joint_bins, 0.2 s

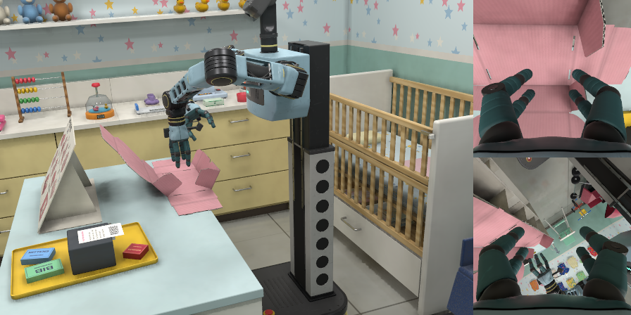R joints 71 99 -97 125 -43 65 28, 275 -234 952, -18 79 -59, -84 18 50, 81, tips 19 -49 131, 19 48 131, -19 49 131, -19 -48 131. L joints 111 20 -121 104 -75 63 165, 424 51 931, 0 1 -100, -1 100 1, 58, tips 19 37 131, 19 -37 131, -19 -37 131, -19 37 131. Torso joints 714. Base. Camera 701 1657 1481, -27 -91 -32, -95 31 -5

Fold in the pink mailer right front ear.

118 127 118 119 154 127 141 187 128 128 128 128 128 128 128 128 128 128 128 128 120 121 124 122 123 122 131 133 128 128 128 128 128 128 128 128 128 128 128 128 126 128 128 128
